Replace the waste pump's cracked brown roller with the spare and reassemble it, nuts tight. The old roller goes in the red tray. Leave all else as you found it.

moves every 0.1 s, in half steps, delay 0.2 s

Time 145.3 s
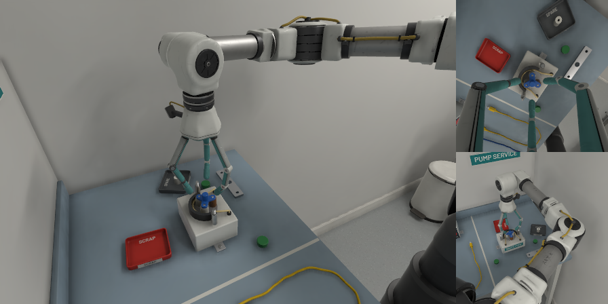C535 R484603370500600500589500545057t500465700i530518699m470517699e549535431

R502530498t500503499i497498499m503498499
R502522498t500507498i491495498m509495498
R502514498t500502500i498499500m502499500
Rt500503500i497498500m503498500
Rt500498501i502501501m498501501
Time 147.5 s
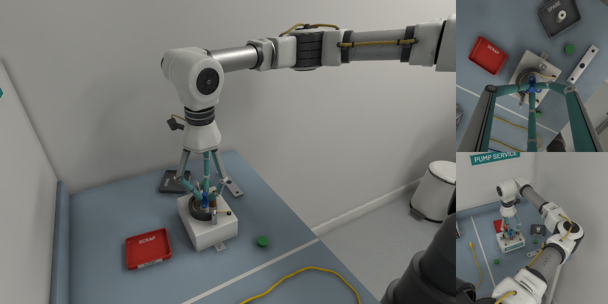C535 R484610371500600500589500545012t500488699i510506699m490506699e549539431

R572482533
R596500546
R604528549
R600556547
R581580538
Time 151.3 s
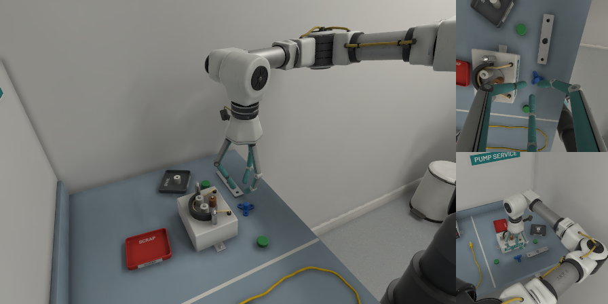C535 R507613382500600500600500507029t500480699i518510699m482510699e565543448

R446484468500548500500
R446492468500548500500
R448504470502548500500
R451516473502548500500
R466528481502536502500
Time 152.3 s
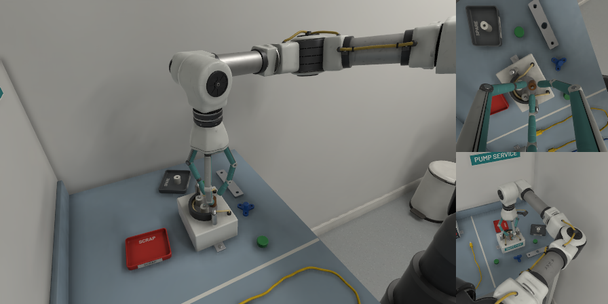C535 R488613373500600500584500445029t500480699i518510699m482510699e552544434

hold
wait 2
Rt500503500i497498500m504498500
hold
Rt500503500i497498500
Rt500503500i497498500m503498500
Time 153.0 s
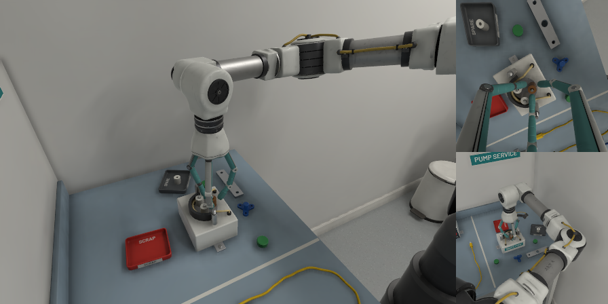C535 R488616373500600500584500445027t500481699i517510699m483510699e553545434

Rt500503501i497498501m503498501
Rt500503500i497498500m503498500
Rt500500499i498499499m502499499
Rt500504498i493496497m507496497
Rt500507498i490494496m510494496
hold
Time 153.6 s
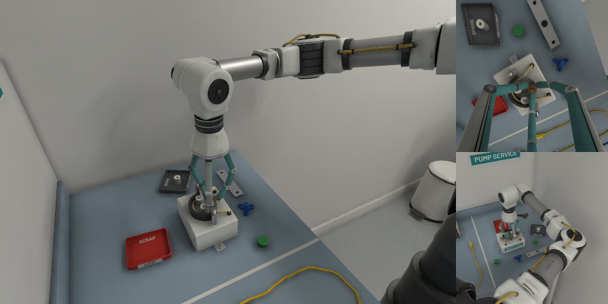C535 R488616373500600500584500445018t500485699i513508700m487508700e553545434

Rt500507498i491495497
hold
R501490496
R501474496
R499458496
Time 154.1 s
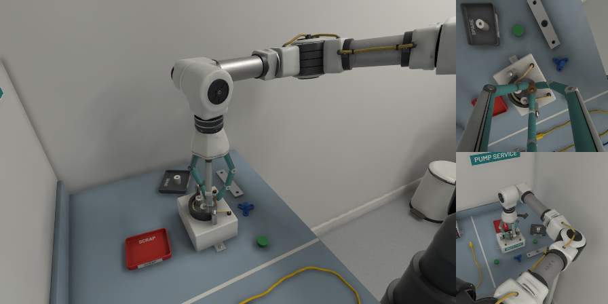C535 R488616373500600500584500445016t500486699i512507699m488507699e553545434

R499444496
R484446488
R457458474500500502500
R430474455
R407488442499500504500
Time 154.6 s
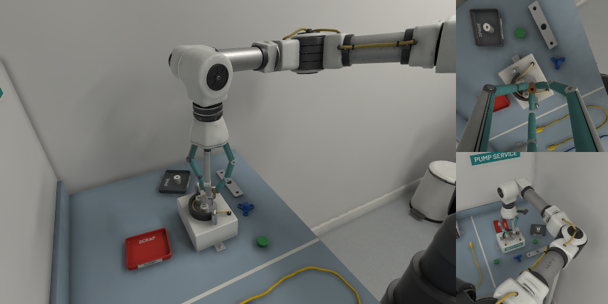C535 R487608372500600500584500445016t500486699i512507699m488507699e552541434

R396496434499500506500
R391502432
R392516434501500508500
R398534437
R415558447501500508500
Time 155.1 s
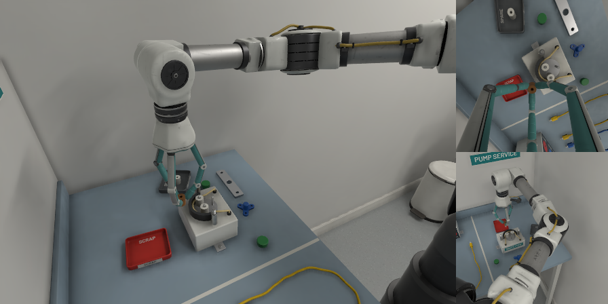C535 R468605362498600499584501445016t500486699i512507699m488507699e541537415

R437576461t500506498i492494497m510495496
R461580476
R481568489499500504500
R495544495
hold
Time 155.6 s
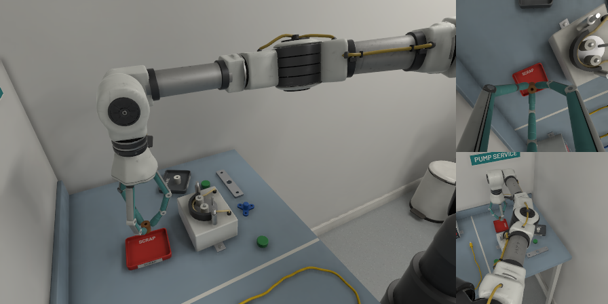C535 R451617351495600499583504445016t500486699i513507699m488507699e535539392

R502506498
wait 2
R502498498
R502500498
R502510498
R502520498
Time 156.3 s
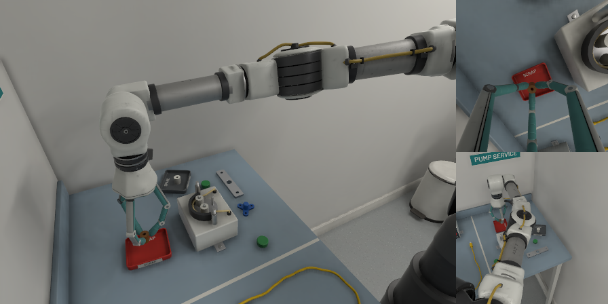C535 R450623351494600499583505445016t500486699i513507699m488507699e535542390

R502530498
R502532498
R503530496
R503524496
R502514498
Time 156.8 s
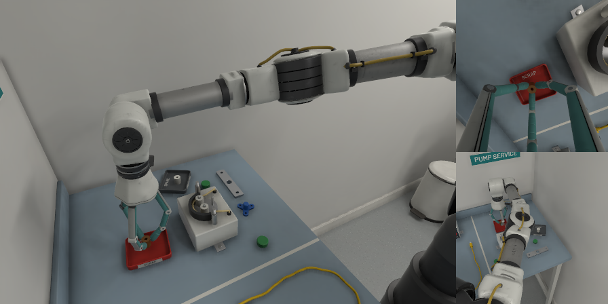C535 R450628351494600499583505445016t500486699i513507699m488507699e535544389

hold
hold
hold
hold
hold
R502500500
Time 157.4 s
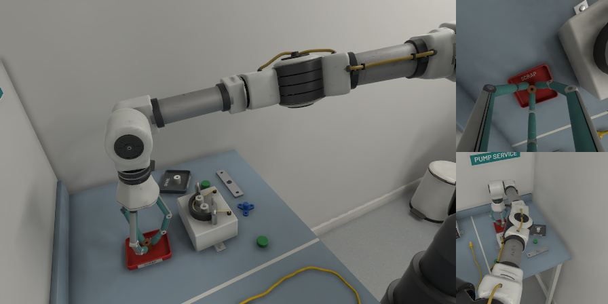C535 R450631351494600499583505445016t500486699i513507699m488507699e536545387

hold
hold
hold
Rt500503499i496497498m504497498
Rt500499500i500500501m501500500
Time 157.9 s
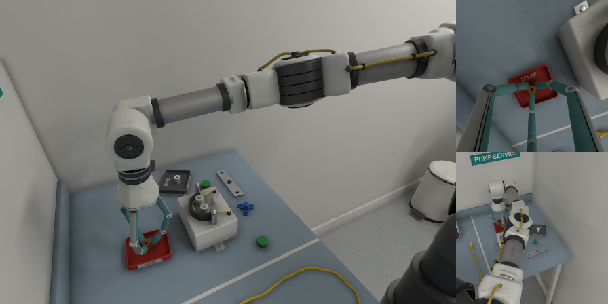C535 R450631351494600499583505445016t500486699i512507699m488507699e536545387

Ri501500500m500501500
Rt500499500i502501500m499501500
Rt500498500i502501500m498501500
Rt500497500i503502500m498501500
Rt500495500i505503500m495503500
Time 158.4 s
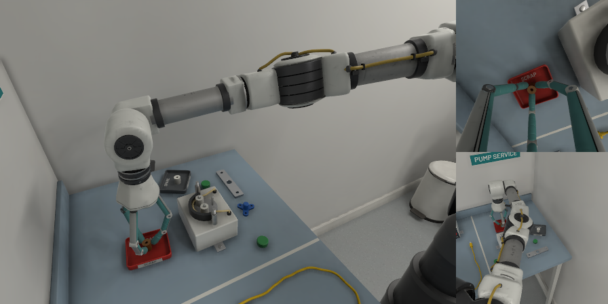C535 R450631351494600499583505445019t500484699i514508699m486508699e536545388

hold
Rt500497500i503502500m496502500
hold
R504488499
R504472499
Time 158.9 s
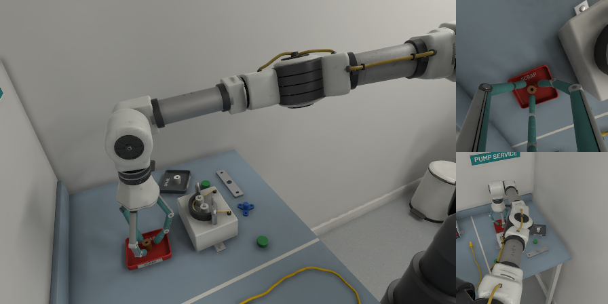C535 R450631351494600499583505445032t500478699i519511699m481511699e536545388

R504452503
R505434511
R507432537502500500500
R511448576504500499500
R516468609
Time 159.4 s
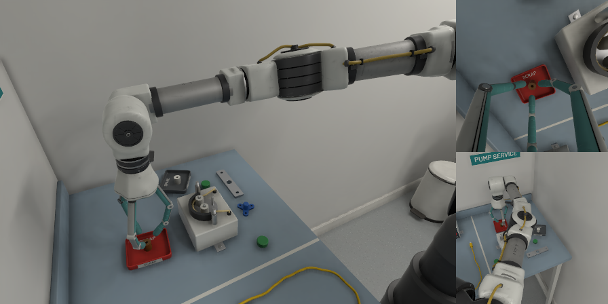C535 R450623352493600499583505445032t500478699i520511699m480511699e535543391

R520486628503500496500
R521494634503502496500
R521496636505500497500
R521496636505500497500
R521498636505500497500
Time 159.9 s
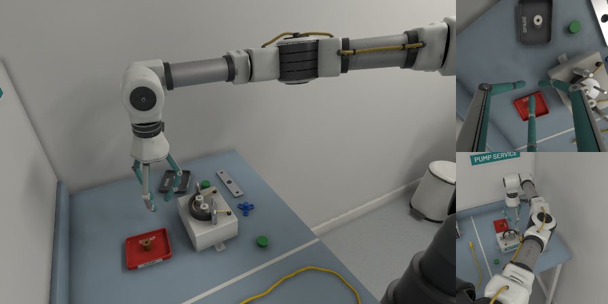C535 R453618374495600501583505445032t500478699i520511699m480511699e539540409

R519500632505500497500
R518502624
R516508601504500499500
R510518568
R507522535
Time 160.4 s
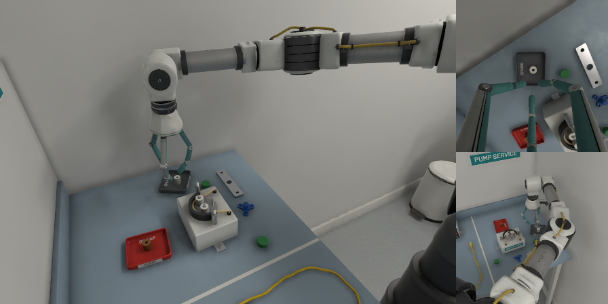C535 R457619405497600504583505445032t500478699i520511699m480511699e546539424

R502514512
hold
hold
hold
hold
hold
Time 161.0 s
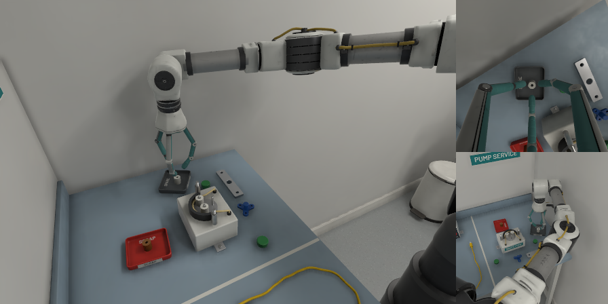C535 R458622413497600505583505445032t500478699i520511699m480511699e548541428

R503498496
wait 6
R501496496
hold
hold
hold
R501508496t500501500i499499500m502499500
R499522494t500502500i496498499m504498499
R499534494500500498500t500506499i491495498m509495498
R501538496t500499500i499500500m501500500
R503534496t500499501i503502501m497502501
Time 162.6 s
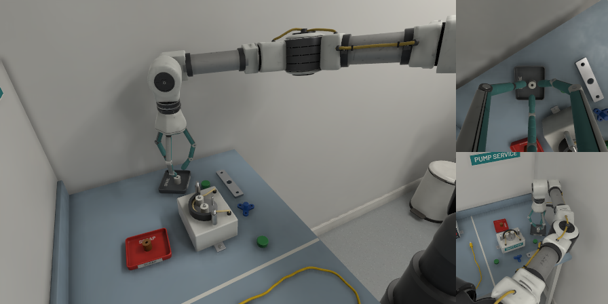C535 R458623412497600505583505445030t500479699i518510699m482510699e547541427

R502528498
R502516498i502501501m498501501
hold
hold
R503498496
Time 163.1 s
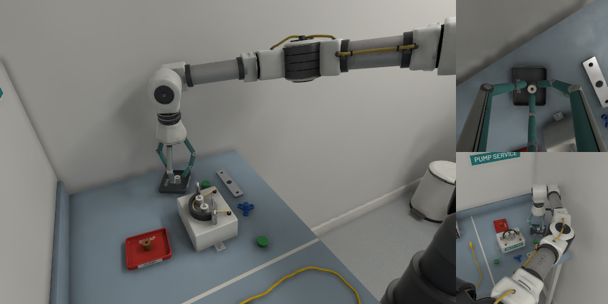C535 R458630412498600505584504445029t500479700i518510699m482511699e547544424

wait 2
Rt500505500i495497500m505497500
hold
Rt500505500i495497500m505497500
Rt500501500i499500500m501499500
Rt500505499i494497498m506497498
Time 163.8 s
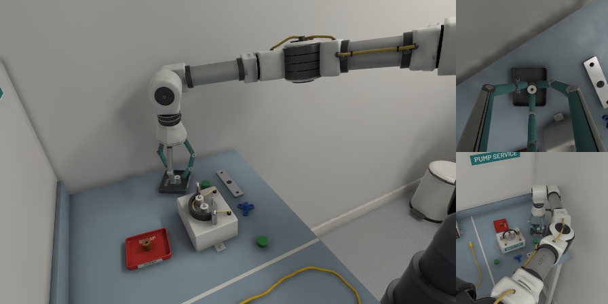C535 R458631412498600505583504445023t500482700i516509700m484509700e547545424

Rt500509497i489494496m511494496
Rt500508497
Rm510494496
R502488498
R502474498i490494496
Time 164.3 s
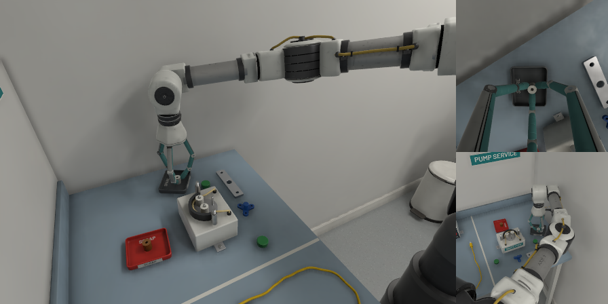C535 R458631412498600505583504445016t500486699i512507699m488508699e547545424

R503450496
R505426491
R515406480498500500500
R528394464
R545400444
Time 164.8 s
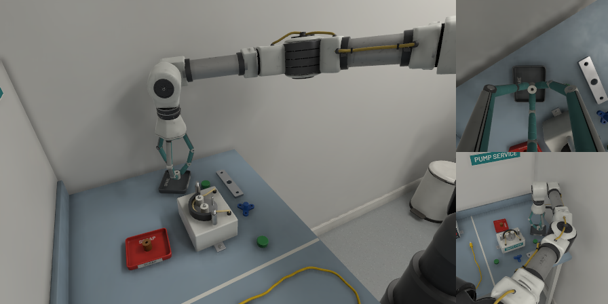C535 R458626412498600505583504445016t500486699i513507699m488508699e547542426

R557414425
R569438411
R577458402
R582476397498500498500e508510511
R582486395e505518505
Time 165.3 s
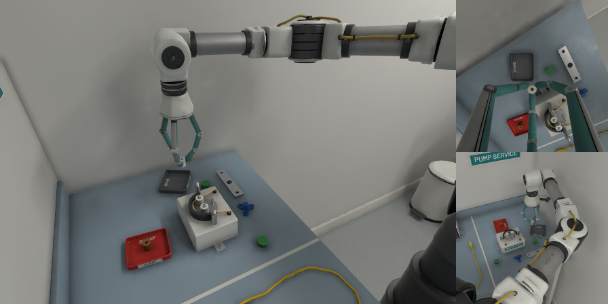C535 R467605400497600504583505445016t500486699i513507699m488508699e550534433

R579498398i489496496m508493496
R572508405
R557518425
R538526449
R520526473i491494497m510494497
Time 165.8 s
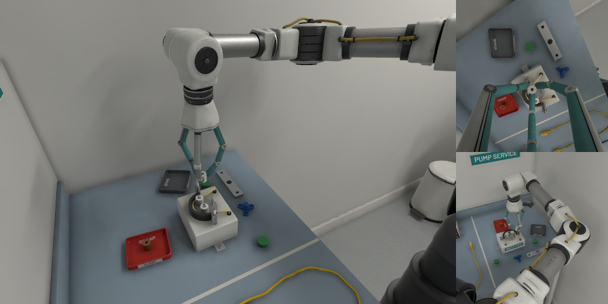C535 R483603379498600504583504445016t500486699i512507699m487507699e552537435

R508518489498502498500
R503506496
hold
hold
hold
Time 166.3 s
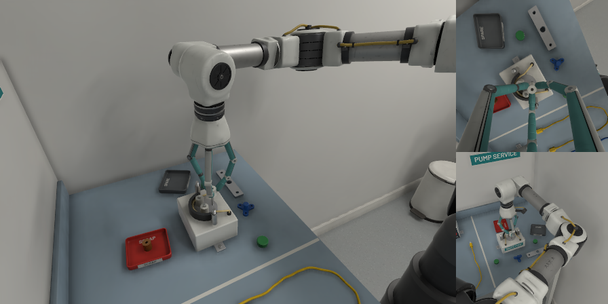C535 R488607373499600503583503444016t500486699i512507699m488507699e551540433

R500500498
R500502498
R500506498
R500510498
R502512498
R503512496
R503512496
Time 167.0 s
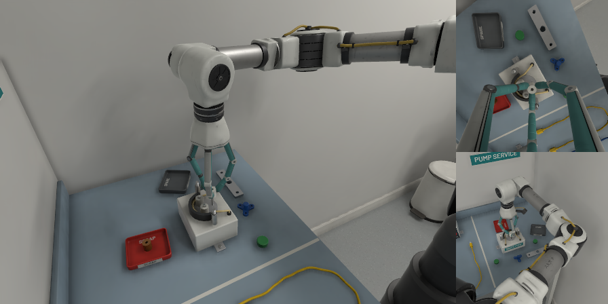C535 R488608373499600503583503444016t500486699i512507699m488507699e551540433

R501512496
R500512498
R500512498
R500512498
R500512498
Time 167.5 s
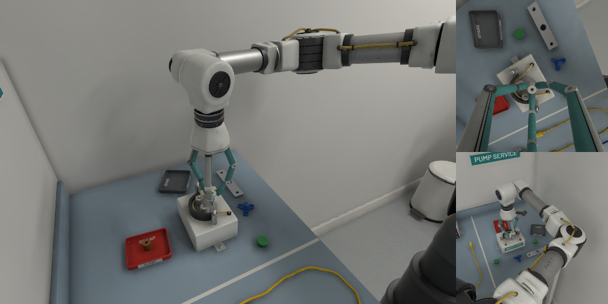C535 R488612373499600503583503444016t500486699i512507699m488507699e552542433

R500512498
R503512496
R503512496
R502510498
R500506498
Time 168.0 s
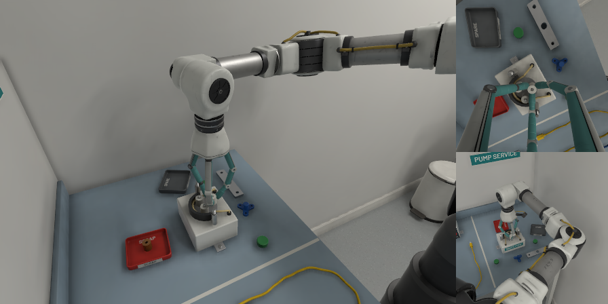C535 R488614373499600503583503444016t500486699i512507699m488507699e552543433

R500502498
hold
hold
hold
Rt500505498i492496497m507496497
Rt500502499i497499499m502499499
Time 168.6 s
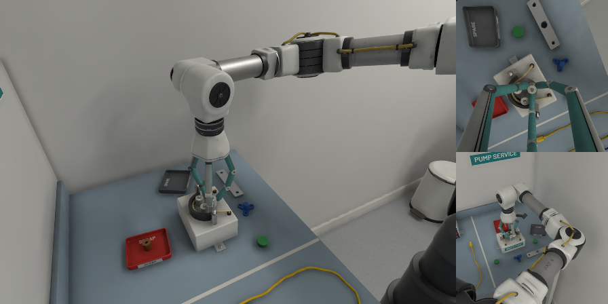C535 R488616373499600503583503444016t500486699i512507699m488507699e552544433

Rt500499500i501500500m499500500
Rt500499500i501501500m499500500
Rt500498500i502501500m498501500
Rt500498500i502501500m498501500
Rt500497500i503501500m497502500
Ri503502500
